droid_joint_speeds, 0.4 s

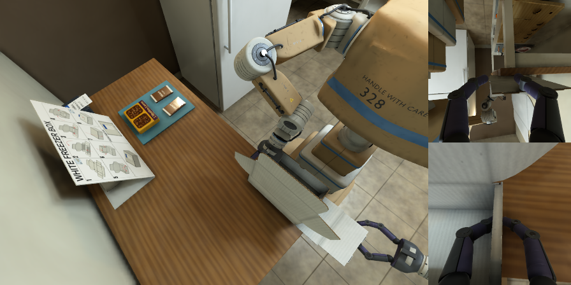R joints 99 17 -126 122 -64 -53 -76, 438 -182 843, 67 3 -75, 0 -100 -4, 4, tips 0 -11 146, 0 10 146. L joints 53 66 -91 102 -17 30 -49, 336 193 823, 13 -89 -44, 99 14 0, 46, tips 0 34 146, 0 -29 146. Torso joints 468. Base. Camera 667 -76 1574, -25 -38 -89, -73 67 -8

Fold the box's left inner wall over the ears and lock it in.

[0.00, 0.00, 0.00, 0.00, 0.00, 0.00, 0.00, 1.00, 0.000, 0.000, 0.000, 0.000, 0.000, 0.000, 0.10, 0.09, 0.06, 0.19, -0.10, -0.07, 0.10, 0.65, 0.000, -0.002, -0.001, 0.000, -0.006, 0.000, 0.000, 0.000, 0.000, 0.000]
